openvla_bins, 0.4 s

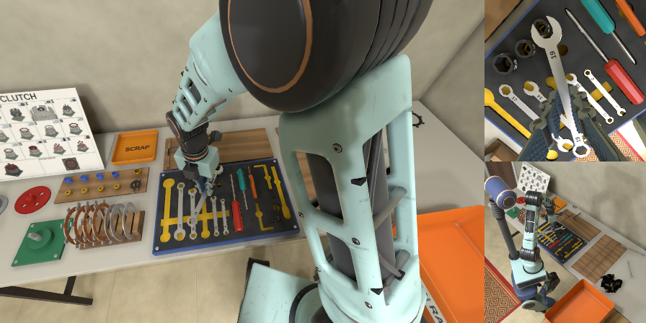R -114 85 665, 0 60 80, 95 25 -18, 15. Base. Camera 679, 0 -61 -80

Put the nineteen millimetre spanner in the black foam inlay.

128 128 128 128 128 128 13 169 134 164
